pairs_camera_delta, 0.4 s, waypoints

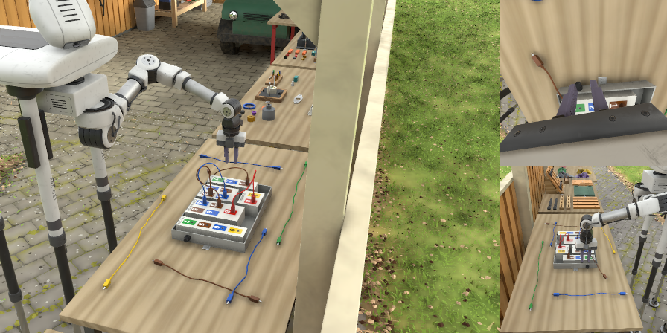R -75 -26 1952, -1 87 49, 99 8 -12, 26. Base. Camera 1026, 2 -88 -48

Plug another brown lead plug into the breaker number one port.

position x=-50 y=-21 z=+35 rotation rx=+18.8 ry=-16.2 rz=-8.4 | base forward=+0 left=+0 turn_left=+0.0
